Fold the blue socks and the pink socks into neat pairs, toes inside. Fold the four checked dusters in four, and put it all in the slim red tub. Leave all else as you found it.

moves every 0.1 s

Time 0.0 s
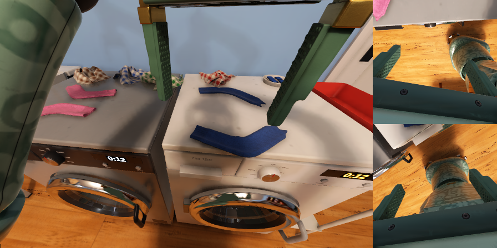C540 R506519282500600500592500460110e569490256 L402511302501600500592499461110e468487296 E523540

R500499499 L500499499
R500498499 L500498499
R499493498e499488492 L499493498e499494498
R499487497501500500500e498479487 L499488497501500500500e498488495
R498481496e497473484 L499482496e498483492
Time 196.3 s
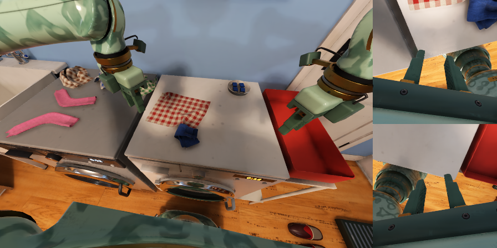C552 R570568294500600501596500529032e627520249 L465568321500600500576500435035e395521305 E512552

E630478
E634478
E621480
E594484
E558490
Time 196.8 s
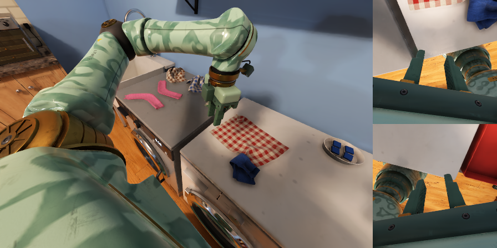C546 R592570239500600501594500467032e612522169 L524570322500600500523500403035e458523351 E548546

hold
hold
hold
hold
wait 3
B500503500
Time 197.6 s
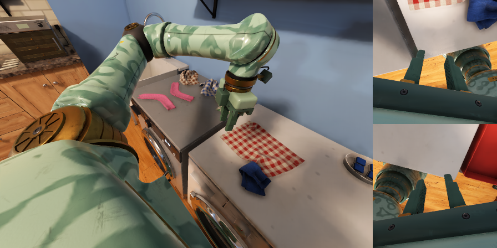C546 R592570232500600501592500461032e608522161 L530570320500600500517500401035e466523353 E552546

B500508500
B500514500
R498499501499500500500 B499521500
B499527500
L499500500 B499532500
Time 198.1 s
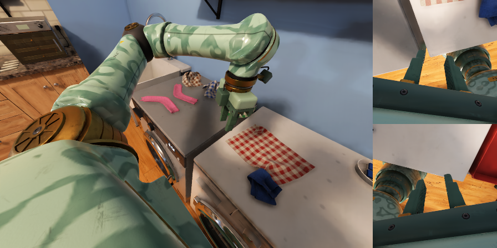C546 R592570232500600500592500461032e609522161 L530570320500600500517500401035e467523352 E552546

B499536501
B499541501
B499546500
B498550500
B498554500
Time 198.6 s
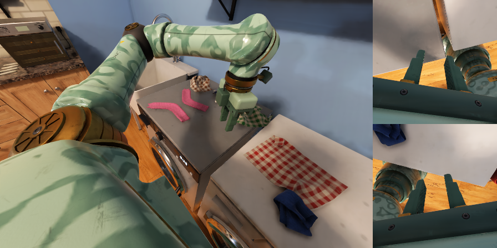C546 R592570232500600500592500461032e608522162 L530570320500600500517500401035e466523353 E552546

B498557501
B499560501
B499562501
B498563500
B498564500
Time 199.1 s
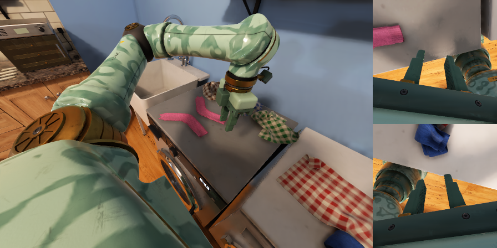C546 R592570232500600500592500461032e610522159 L530570320500600500517500401035e468523350 E552546

B498565500
B498564501
B498564501
B498562501
B499561500
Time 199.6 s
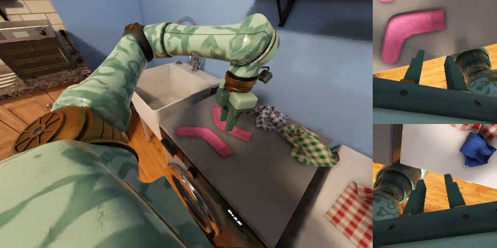C546 R592570232500600500592500461032e610522159 L530570320500600500517500401035e468523351 E552546

B499557500
B498554500
B498552501
B499547501
B499543500
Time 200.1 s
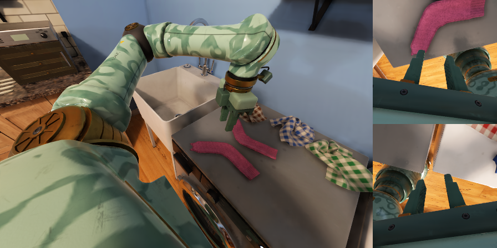C546 R592570232500600500592500461032e610522160 L530570320500600500517500401035e468523351 E552546

B499538500
B499533500
B499527501
B499522500
B500516500
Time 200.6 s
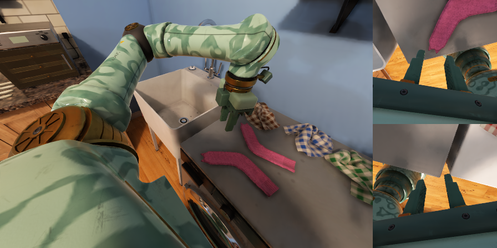C546 R592570232500600500592500461032e609522161 L530570320500600500517500401035e467523352 E552546

B500511500
hold
hold
hold
hold
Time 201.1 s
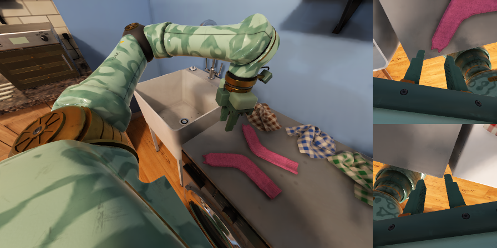C546 R592570232500600500592500461032e608522162 L530570320500600500517500401035e466523353 E552546

hold
E498500
E483502
E454505
E419509
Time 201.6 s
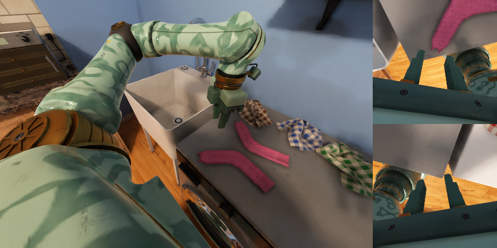C546 R592570238500600500594500467032e612522169 L524570322500600500523500403035e458523351 E548546

E389513
E370515
E366515
E379514
E406511
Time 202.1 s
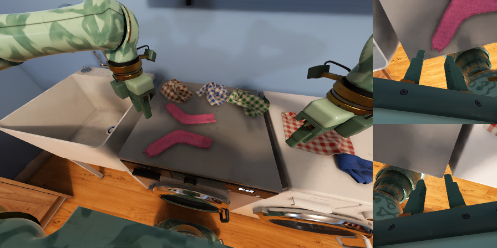C550 R566569297500600500594500535032e625520257 L460569318500600500580500440035e391521299 E508551

E442507
hold
hold
hold
hold
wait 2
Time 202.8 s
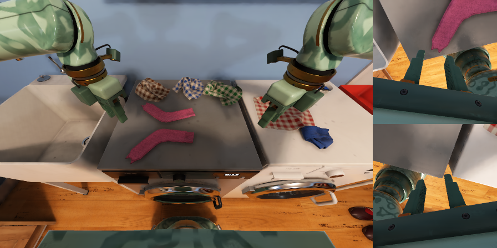C552 R555568307500600500588500548032e620520275 L448568312500600500588500452035e382521282 E500552

R493503501501497502500 L496500499500502500500
R485507504502493504500 L492502500500503500500
R477511506504489507500 L487503500500505500500
R472514508505486509500 L484503500500506500497
R470515508505484509500 L483503500501507500500
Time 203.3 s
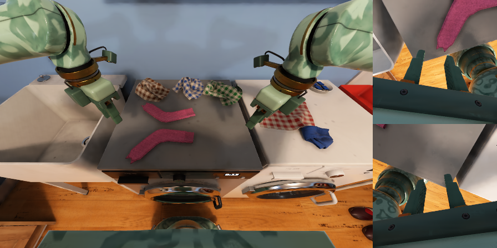C552 R547573309491599504579505561032e618525279 L443570312500600500584500446035e379523279 E500552

R469515508505485509500 L483504500501507500500
R469515508505485510500 L483504500500507500500
R469515508505485510500 L482503500500507500500
R469515508505485510500 L483503500500507500500
R469515508505484510497 L483504499500507500500
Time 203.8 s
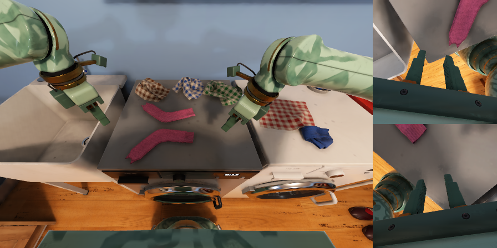C552 R532581313475596507560510579032e613536286 L434571312500600500577500436032e373527273 E500552

R469515509506484510500 L483504500500506500500
R469515509506485510500 L483504500500506501500
R470517508506486510500 L480502499500505501500
R471520508507487510500 L477501497501504500500
R472523507508488510500 L475500496
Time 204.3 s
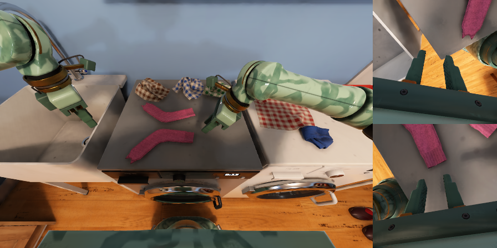C552 R515590318456590506534510594029e607550290 L425573312500600500570500428032e369530265 E500552

R473524506509488510500 L473500495
R474525507509489510500 L473500495
R475524506508490509500 L475500496
R483521504505494506500 L485499498
R491518502 L495499499
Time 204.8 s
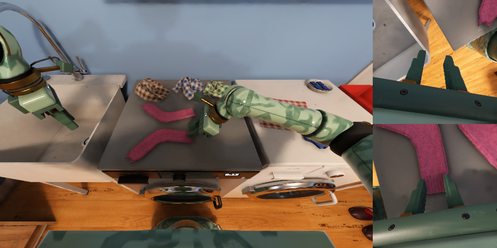C552 R501603321441580507513500599029e601565289 L411574310501600500569500428032e365532256 E500552

R497514501
R500511500
R500508500 L500500499
R500506500
R500505499
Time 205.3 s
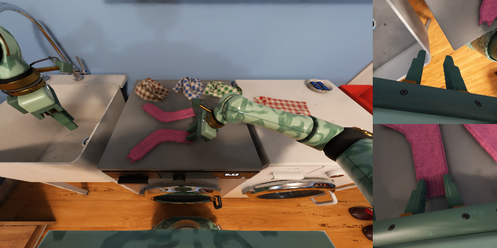C552 R500609322440580508513500599029e600569288 L411574310500600500569500428032e364532256 E500552

R500503499
R500501500
hold
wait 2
R500501499
R500502499
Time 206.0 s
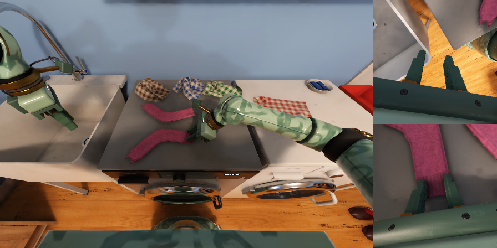C552 R500610322440580508513500599029e600569288 L411574310500600500569500428032e364532256 E500552

R500502500
hold
hold
R501502500500500500491
hold
hold
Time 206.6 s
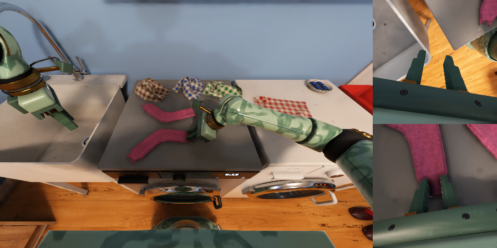C551 R500610322440579508513500599020e600570288 L411574310500600500569500428032e364532256 E500552

R500501499
R500501499500500499493
hold
R500501500500500500500
R500501500500500500494
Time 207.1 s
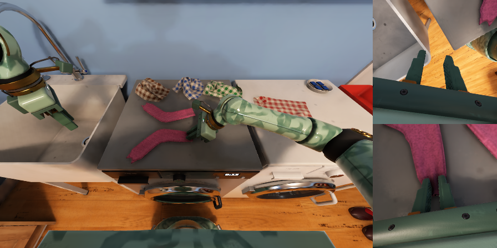C551 R500610322440580508513500599014e600570288 L411574310500600500569500428032e364532256 E500552

hold
R500501500500500500495
hold
hold
R501500499
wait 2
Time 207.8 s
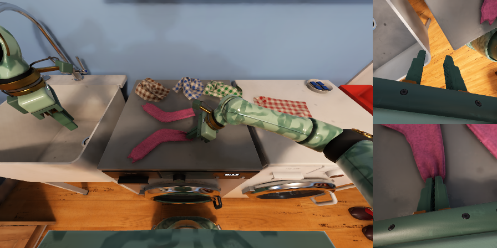C552 R501610321440579508513500599003e600570288 L411574310500600500569500428032e364532256 E500552

hold
R497492500499500496500
R495483500499500492500
R492472499499500488500
R490466498498500485500
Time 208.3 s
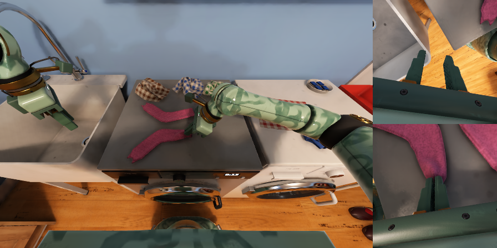C552 R498602321450587507513500599003e595563294 L411574310500600500569500428032e364532256 E500552

R489463498498500483500
R488463499497500483500
R486463497497502485500
R484465495497504487500
R483465494498505488500
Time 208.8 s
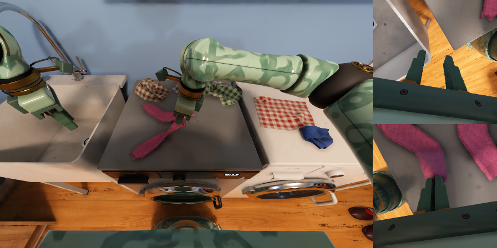C552 R491583320476597504518501598003e577538306 L411574310500600500569500428032e364532256 E500552

R482465494497505488500
R482465494497505487500
R483465495497505488500
R484466495498507489500
R485467495498510492500
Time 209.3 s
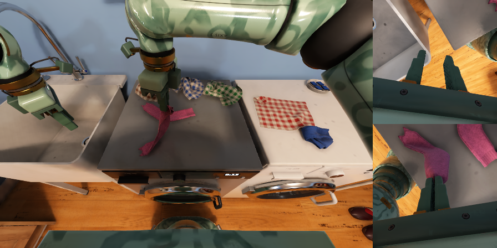C552 R482564318498600500529500596003e556515305 L411574310500600500569500428032e364532256 E500552

R487468496499514496500
R490470497500517499500
R491471498500518500500
R490470498500519500500
R490471498500519500500
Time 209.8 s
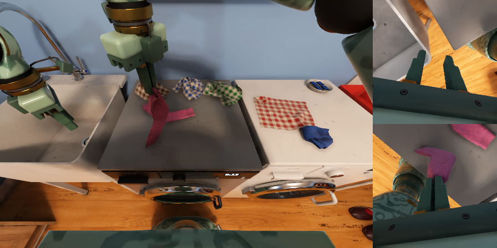C552 R476548317500600500558500582003e546500298 L411574310500600500569500428032e364532256 E500552

R491473497500518500500
R494480499500518500500e490491492
R497489500500519500500e494499498
R499497501499519500500e497504502
R500499500500519500500e499503502
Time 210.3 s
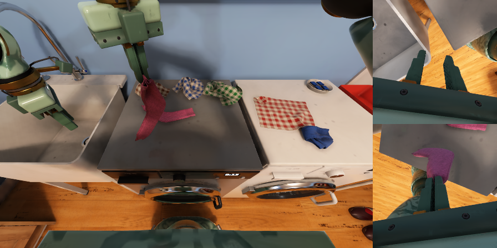C552 R474541317500600500580500560003e542496294 L411574310500600500569500428032e364532256 E500552

R500501500500519500500
R500501500500519500500e500500500
R500501501500519500500e500502501
R500501501500518500500
R500500501500518500500e500500500
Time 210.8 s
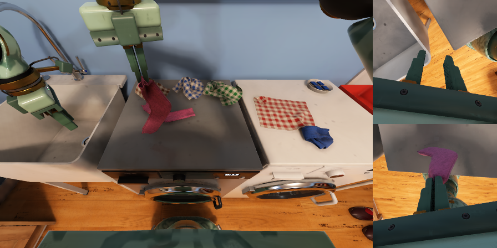C552 R473542318500600500597500526003e542496294 L411574310500600500569500428032e364532256 E500552

R500500500500519500500e499501501
R501501500500519500500
R501501501500519500500e500501501
R500500501500519500500
R500501500500519500500e500502501
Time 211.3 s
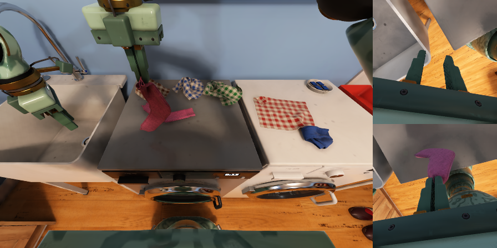C552 R473543318500600500600500491003e541497295 L411574310500600500569500428032e364532256 E500552

R500501500500518500500
R501500501500518500500e500503502
R501500501500519500500
R500501500500519500500
R500501500500519500500
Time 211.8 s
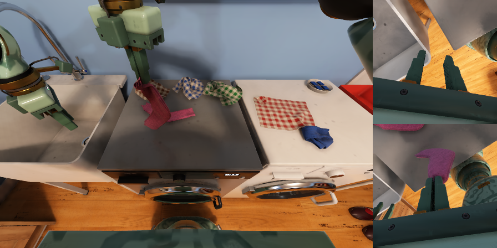C552 R474543319500600500591500458003e542496294 L411574310500600500569500428032e364532256 E500552

R500500500500518500500
R500500500500516500500
R500500500500514500500
R500500500500510500500
R500500500500507500500
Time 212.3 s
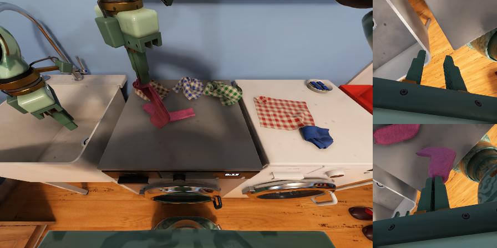C552 R473543319500600500577500437003e541494293 L411574310500600500569500428032e364532256 E500552

hold
hold
hold
hold
hold
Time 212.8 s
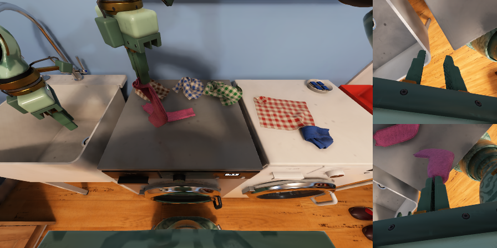C552 R473543319500600500576500435003e541494292 L411574310500600500569500428032e364532256 E500552

hold
hold
hold
hold
hold
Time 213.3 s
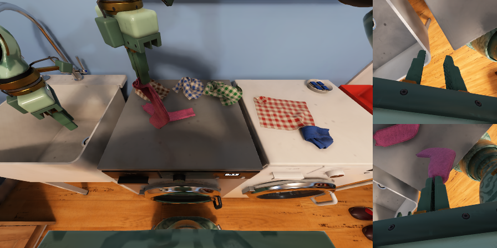C552 R473543319500600500576500435003e541494292 L411574310500600500569500428032e364532256 E500552

hold
hold
hold
hold
R500503494
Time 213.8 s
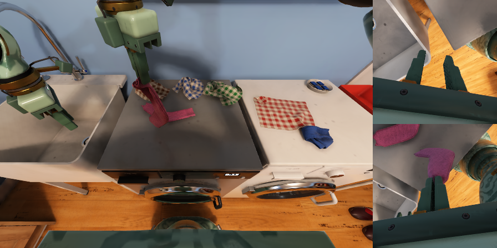C552 R473543319500600500576500435003e541494292 L411574310500600500569500428032e364532256 E500552

R499506488
R498509482
R498512479500501500500
R501517482500502500500
R506520488500504500500
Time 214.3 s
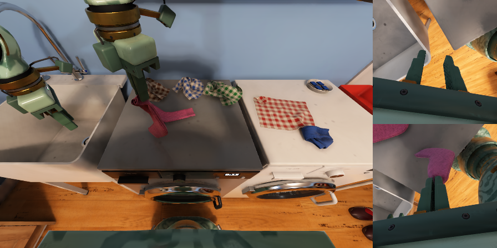C551 R473551310500600501575500434003e543493293 L411574310500600500569500428032e365532256 E500552

R512520495499504500500
R517518499499504500500
R522514501500504500500
R524511502500504500500
R525510503500503500500
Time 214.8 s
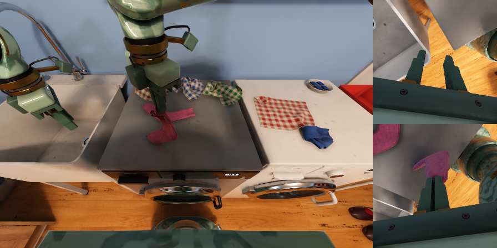C552 R482558310500600500570500429002e553495295 L411574310500600500569500428032e364532256 E500552

R525510503500503500500
R525510503499503500500
R524511504499503501500
R524512505498503502500
R524513504498504502500e527512504
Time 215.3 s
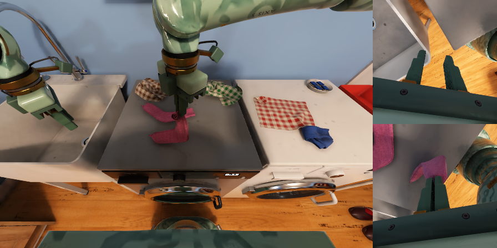C552 R495564312498600498567500425002e566497297 L411574310500600500569500428032e364532256 E500552

R523513504498504503500
R523512504498503503500
R520510504498502502500
R517509504498502502500
R512507502
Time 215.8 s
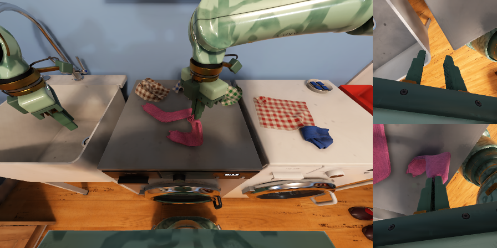C552 R506571315493600495563501422002e579504298 L411574310500600500569500428032e364532256 E500552

R508504501499501501500
R504501500
R502500500500501500500
hold
hold
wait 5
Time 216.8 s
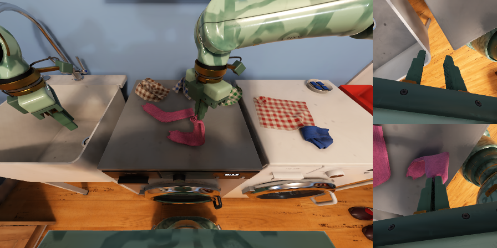C552 R509572315492600494561500421002e582505298 L411574310500600500569500428032e364532256 E500552

R504503501499500502500
R509507503497501504500
R516512505495501506500
R519514506494501507500
R520515506494501508500
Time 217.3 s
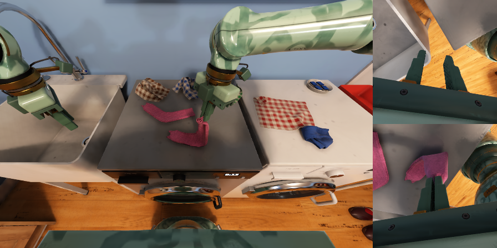C552 R514577317484598488561500421002e590512297 L411574310500600500569500428032e364532256 E500552

R520515507494501508500
R520515507494501508500
R520515507494501507500
R520515508494501507500
R519516508494501509500
